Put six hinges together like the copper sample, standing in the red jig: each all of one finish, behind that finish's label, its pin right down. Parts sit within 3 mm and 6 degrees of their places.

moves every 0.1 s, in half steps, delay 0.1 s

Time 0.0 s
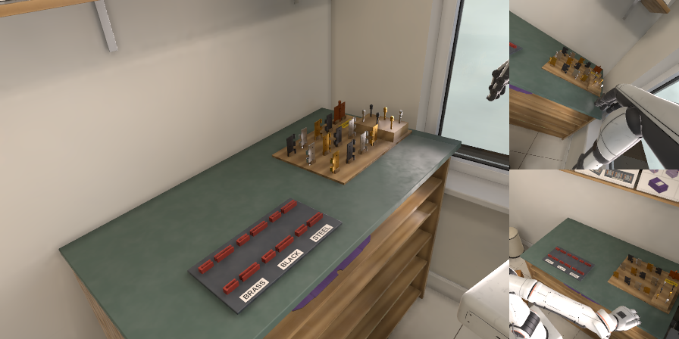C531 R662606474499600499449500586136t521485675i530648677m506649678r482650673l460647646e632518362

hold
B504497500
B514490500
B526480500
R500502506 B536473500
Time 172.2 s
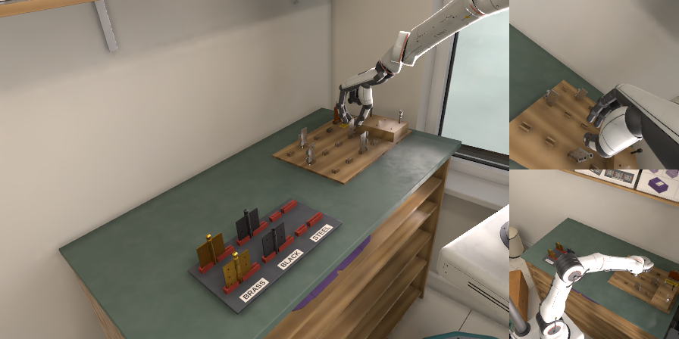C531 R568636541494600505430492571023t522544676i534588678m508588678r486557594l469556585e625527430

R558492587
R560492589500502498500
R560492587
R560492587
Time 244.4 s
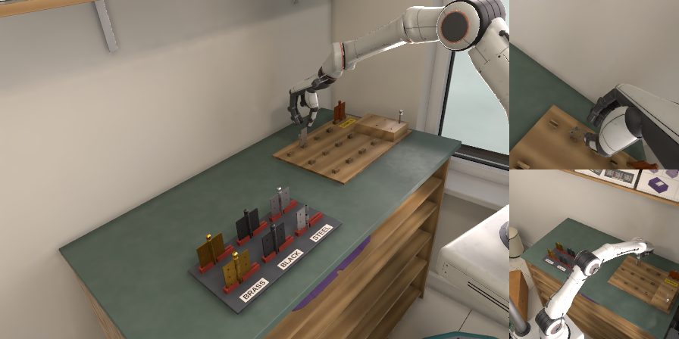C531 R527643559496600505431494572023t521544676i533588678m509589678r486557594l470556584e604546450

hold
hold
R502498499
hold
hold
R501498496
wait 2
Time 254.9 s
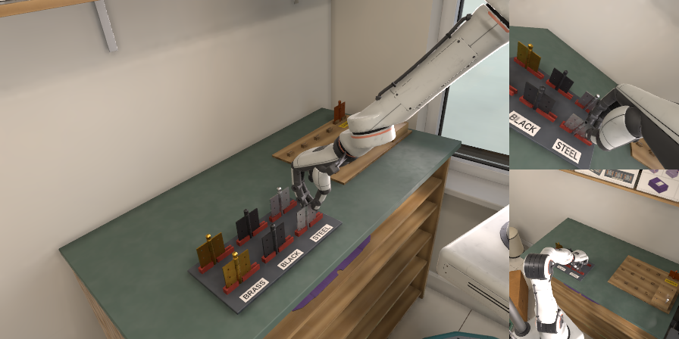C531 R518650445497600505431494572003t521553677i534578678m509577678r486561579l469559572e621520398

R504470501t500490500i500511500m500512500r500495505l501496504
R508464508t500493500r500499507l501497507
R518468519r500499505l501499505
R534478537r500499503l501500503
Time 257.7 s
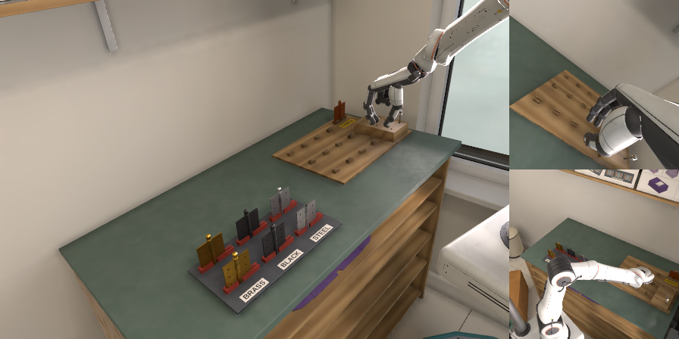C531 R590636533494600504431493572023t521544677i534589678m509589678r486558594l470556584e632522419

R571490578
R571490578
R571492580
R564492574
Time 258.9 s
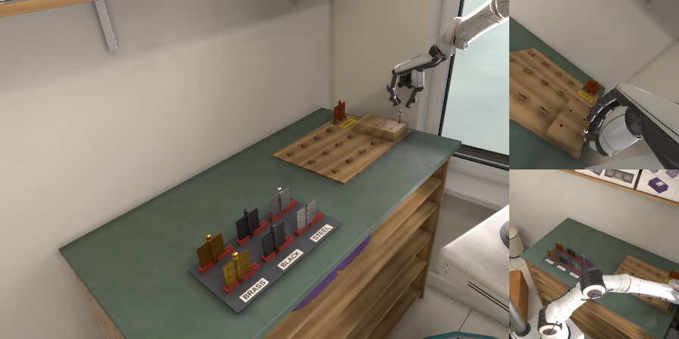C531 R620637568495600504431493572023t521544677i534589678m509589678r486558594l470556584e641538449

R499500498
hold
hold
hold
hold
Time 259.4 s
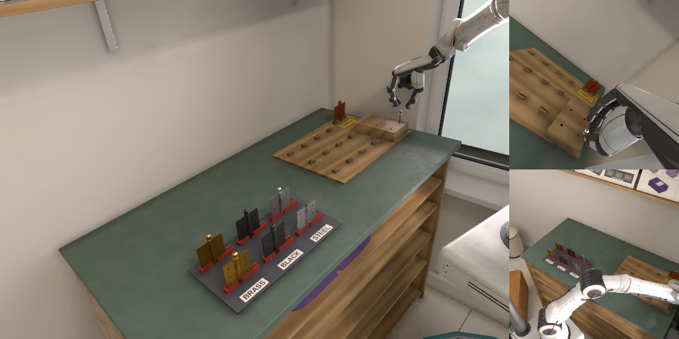C531 R620638568495600505431493572023t521544677i534589678m509589678r486558594l470556584e641538449

hold
R499496496
hold
R499498498
R499498498
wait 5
R500510498504500501500t500504500i499497500m500495499
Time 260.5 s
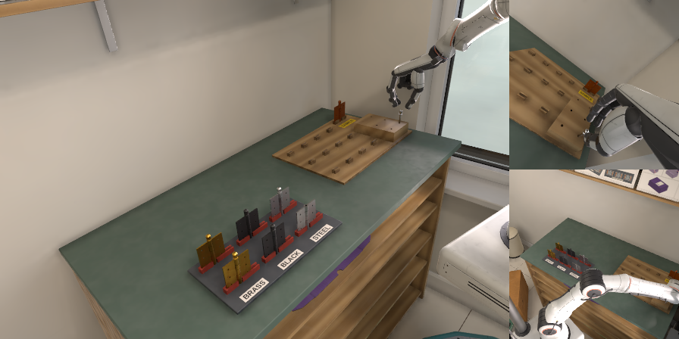C531 R619638568495600505431493572023t521544677i534589678m509589678r486558594l470556584e641538449

R502522499506500501500t500505500i499496500m500494499
R503528497504500501500i500496500m500494500
R501528496504500501500t500504500i500496500m500496500
R499520496t500504500i500496500m500495500
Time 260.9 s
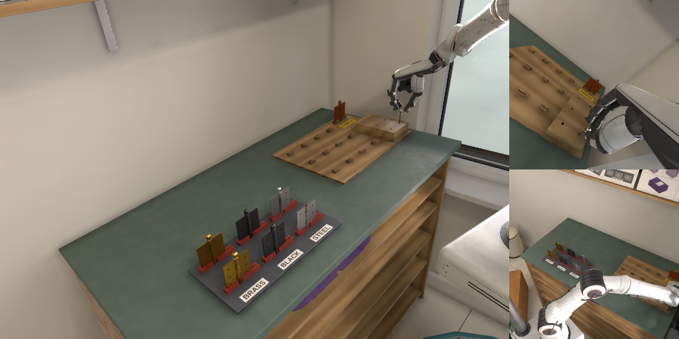C531 R620642568494600507431491572015t521549677i533585678m509584678r486558594l470556584e641539449

R500512498t500504500i500495500m500495500
Rt500504500i500495500m500495500
Rt500504500i500495500m500495500
Rt500502500i500495500m500495500
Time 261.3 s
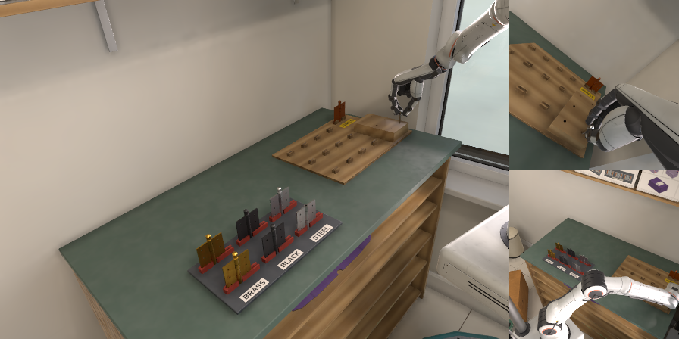C531 R620646568494599508431490572005t521553677i534580678m509578678r486558594l470556584e641539450

Rt500503499i499499499m500499499
Rt501509497i499497498m500498498r500500497l500500498
Rt502515494i498495497m500497497r500500496l501500496
Rt502515495i499493497m499495497r500500496
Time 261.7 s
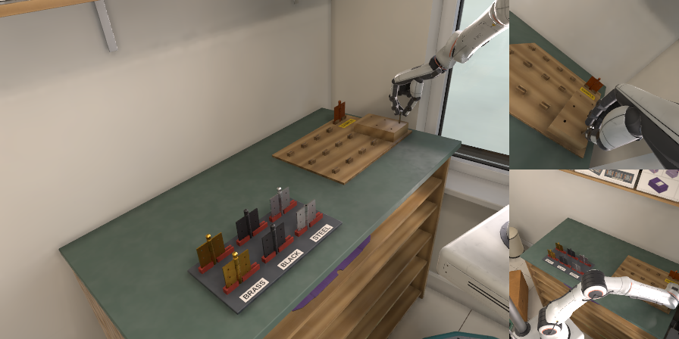C531 R620645568494599508431490572002t521554677i534578678m509575678r486558594l470556584e641539450

Ri498491497r500500496l501501496
R501496496t501511496r500500496l501501496
R501484496t502508497m500499500r500500496
R500468498t502506498i498494498r500501496l500501497
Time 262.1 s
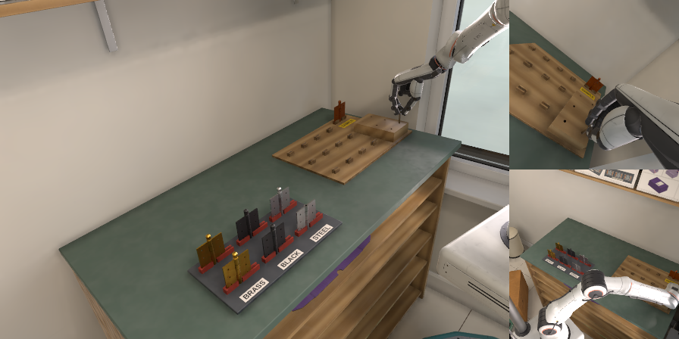C531 R620645568494599508431490572000t520558675i534579678m508573676r486557588l470557579e641539450

R499450498r500501496l500501497
R499440496t502507498r500501496l500501497
R492446490r499501496l500501497
R485462480
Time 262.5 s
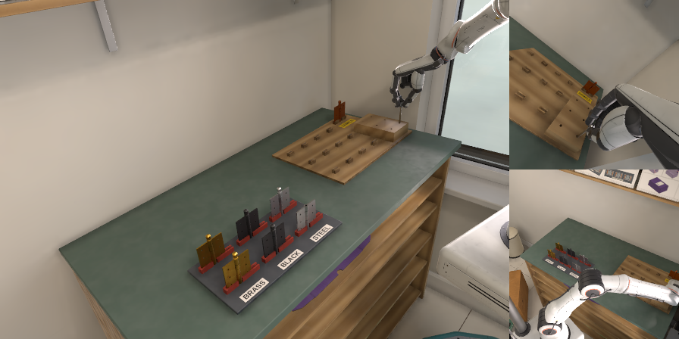C531 R620636568494599509431489572000t520558675i534579678m508572676r486558583l470558575e641537447

R467478461t502509497m500499499r499502498l500501498
R453488441t502508498i499494498l500501499
R442490428498500500500r500502499
R433488421t502509498i499493498m500498500
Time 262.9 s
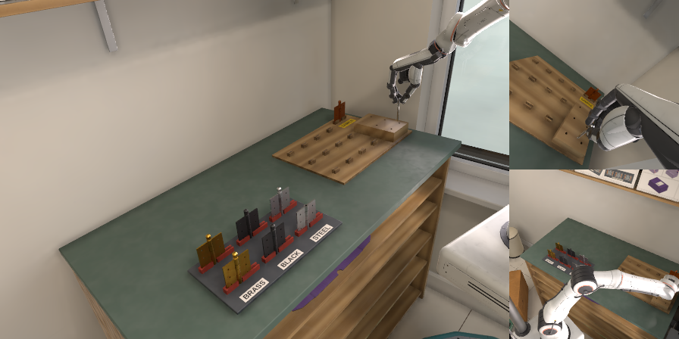C531 R615631562494599509431489572000t520558675i534579678m508572676r486559580l469559572e638531439

R432488419t503510496m500497499
R432490417t503511496i498492497
R434490419t503512496i498491497m500496498
R432490419m500497499
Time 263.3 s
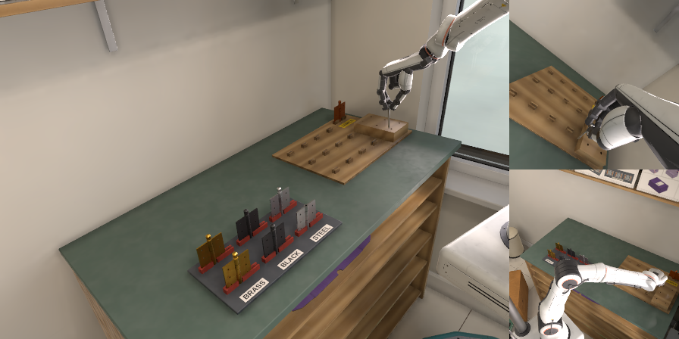C531 R599629542494599509431490572000t520559675i535579678m508572676r486561580l469559572e634524423

R432488419
R434488419
R434488419
R434490419
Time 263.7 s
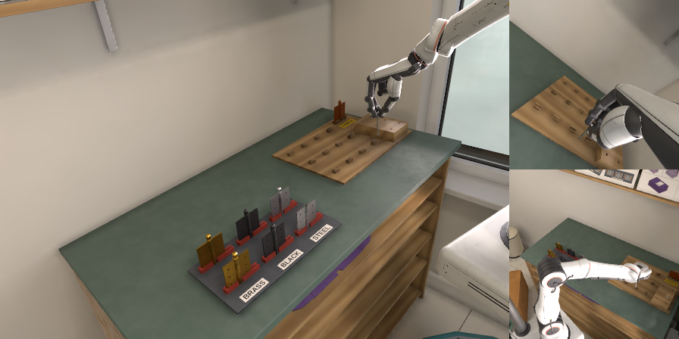C531 R584626524495599509431490572000t520560675i535579678m508570675r486561580l469559572e633520408

R432490419
R432490419
R434488419497498503500
R434488419
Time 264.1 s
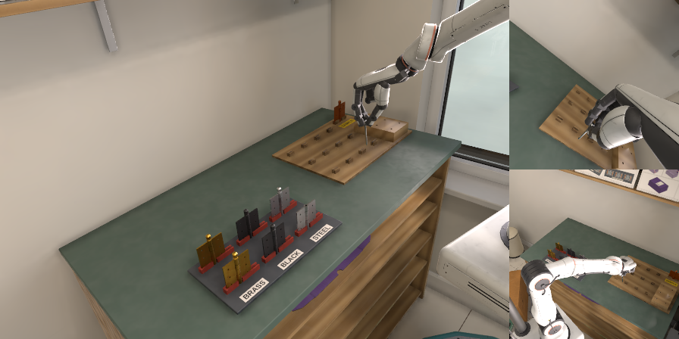C531 R569625506495600509431490572000t520561675i535579678m508570675r486561580l469559572e635518395

R432488419
R432490419
R432490419
R432488419
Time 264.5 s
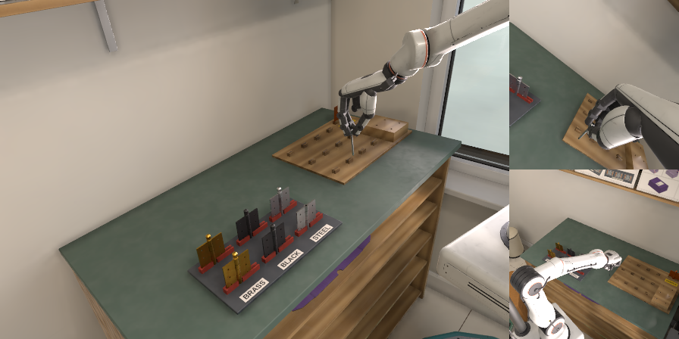C531 R554623488494600508431490571000t520561675i535579678m508570675r486561580l469559572e640519387

R432488419
R434490419
R432492417
R432490419
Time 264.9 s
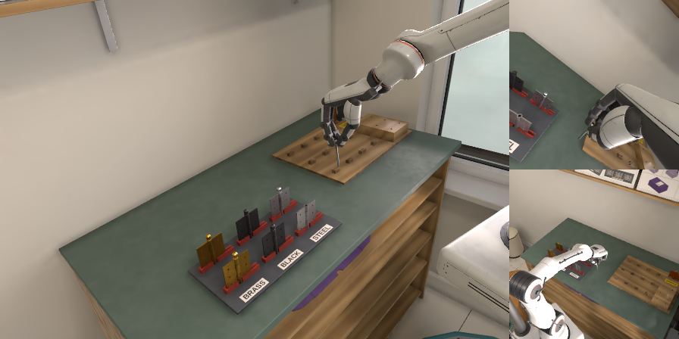C531 R540620470494599508431490572000t520561675i535579678m508570675r486561580l469559572e645519386

R434490419
R434492419496500501500
R438492427
R448494437
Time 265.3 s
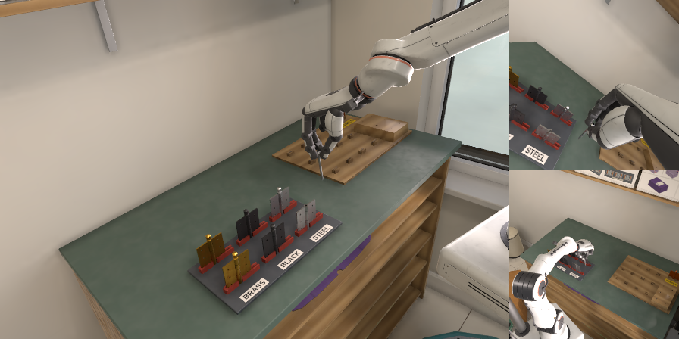C531 R525618452495599508431490572000t520561675i535579678m508570675r486561580l469559572e644519390

R461500451
R473506466
R486516480
R494520490
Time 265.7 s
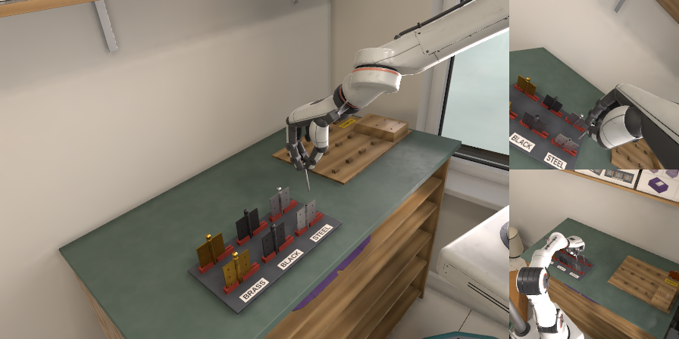C531 R516618441495600508431491572000t520561675i535579678m508570675r486561580l469559572e639518392

R499518498t502508498i497492498m500499500
R500512500t502505498i497493498m501500500
R502504500500500502500
R504500501t502506498i498492497m500499500
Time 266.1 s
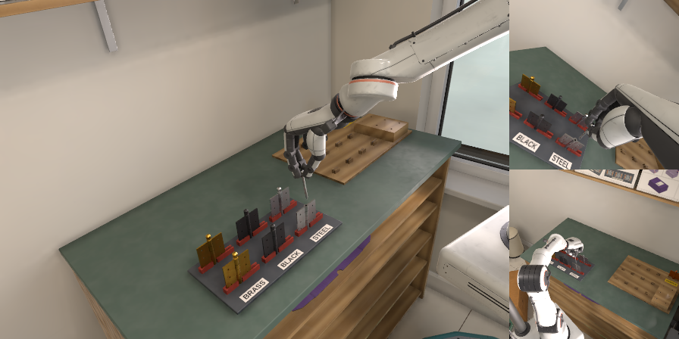C531 R514622439494600507431491572000t520560675i534580679m508570676r486561580l469559572e636518393

Rt502507498
hold
hold
hold
